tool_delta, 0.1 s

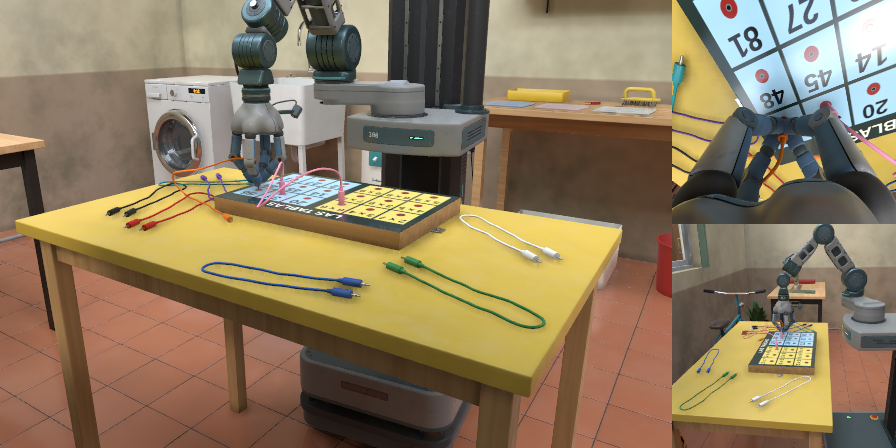R -168 285 1224, -1 100 -1, -20 -1 -98, 4, tips 0 -9 153, 8 0 152, 0 14 155, -16 0 155. Base. Camera 349, 0 31 95, 100 1 0

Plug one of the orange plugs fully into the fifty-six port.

R502499507501501500496t500517489i473500478m500466474r537500473 B500500500
